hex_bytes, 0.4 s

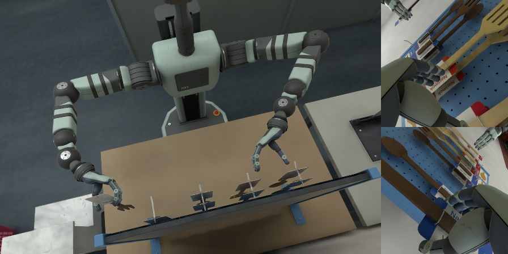R -309 736 77, 26 14 -95, 96 -1 26, 45, tips 13 7 104, 18 68 105, 4 62 104, -11 65 102. L 205 742 195, 20 14 -97, 98 3 21, 81, tips 12 10 103, 18 -89 104, 3 -89 105, -10 -90 102. Base. Camera 1044, -7 91 41, 100 7 0

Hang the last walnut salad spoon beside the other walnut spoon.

8057F4805800800800A0B80080080080080080080080080080080080081A38481F81E7FE821000800800800800800800800800800800800800800800800
